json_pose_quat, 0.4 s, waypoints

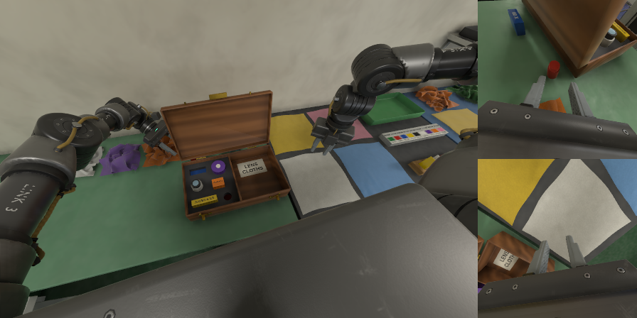R 374 -409 147, 0 0 -100, -67 -75 0, 32. L 603 108 68, -52 -59 -61, -75 66 0, 43. Base. Camera 119 -21 610, 54 -17 -83, -29 -96 0
{"right": {"position": [0.374, -0.409, 0.147], "rotation": [0.000, -0.934, 0.356, 0.001], "gripper": 0.032}, "left": {"position": [0.603, 0.108, 0.068], "rotation": [0.401, 0.371, -0.818, 0.179], "gripper": 0.043}, "base": [0.000, 0.000, 0.000]}

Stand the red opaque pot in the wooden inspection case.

{"right": {"position": [0.374, -0.409, 0.146]}, "left": {"position": [0.601, 0.090, 0.057], "rotation": [0.401, 0.366, -0.821, 0.177]}}
